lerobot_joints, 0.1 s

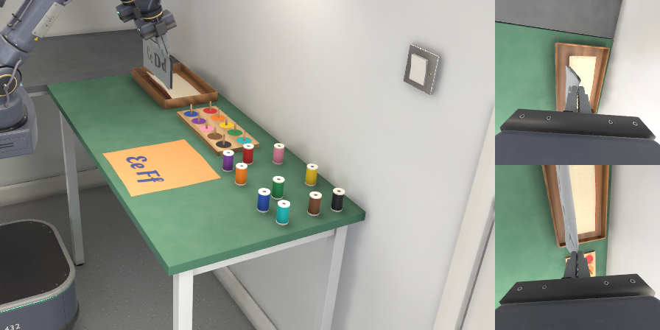R joints -14 40 10 78 -39 57 -52, 598 -82 968, 33 0 -94, 94 0 33, 2. L joints -13 37 5 80 -34 54 -58, 598 117 968, 33 0 -94, 94 -1 33, 2. Torso joints 457. Base. Camera -124 -1863 1617, 45 75 -48, 88 -48 6
{"right_j1.pos": -14.0, "right_j2.pos": 39.7, "right_j3.pos": 10.3, "right_j4.pos": 77.7, "right_j5.pos": -38.6, "right_j6.pos": 57.1, "right_j7.pos": -52.2, "right_grip.pos": 2, "left_j1.pos": -13.4, "left_j2.pos": 36.7, "left_j3.pos": 5.3, "left_j4.pos": 79.9, "left_j5.pos": -34.4, "left_j6.pos": 54.3, "left_j7.pos": -58.5, "left_grip.pos": 2, "t1.pos": 457.0, "forward.pos": 0.0, "left.pos": 0.0, "turn_left.pos": 0.0}

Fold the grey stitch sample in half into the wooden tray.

{"right_j1.pos": -15.2, "right_j2.pos": 44.5, "right_j3.pos": 9.3, "right_j4.pos": 71.0, "right_j5.pos": -40.7, "right_j6.pos": 55.3, "right_j7.pos": -51.9, "right_grip.pos": 2, "left_j1.pos": -11.3, "left_j2.pos": 39.8, "left_j3.pos": 4.9, "left_j4.pos": 74.5, "left_j5.pos": -35.5, "left_j6.pos": 51.5, "left_j7.pos": -61.1, "left_grip.pos": 2, "t1.pos": 457.0, "forward.pos": 0.1, "left.pos": 0.1, "turn_left.pos": 0.0}
